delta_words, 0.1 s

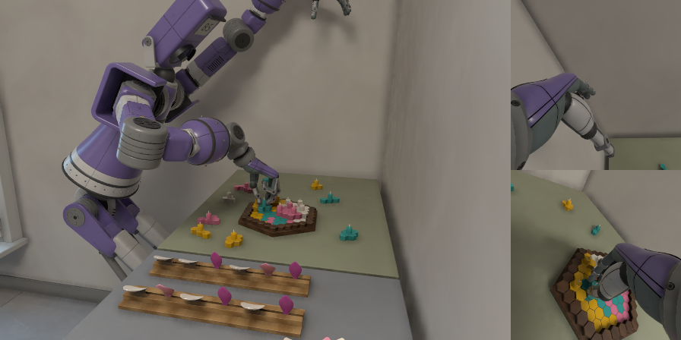R 28 400 1096, 2 100 -1, 96 -2 28, 7, tips 16 35 125, 24 56 126, 6 58 126, -10 41 59. L 248 -149 1391, 20 95 -23, -97 17 -14, 96, tips 15 12 123, 21 -106 124, 4 -106 125, -13 -107 122. Base. Camera 1251, 0 27 96, 100 -1 0

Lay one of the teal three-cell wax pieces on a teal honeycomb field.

R left 1 down 4 away 1 close 7t501507498i499495499m500497499r500500500 L right 0
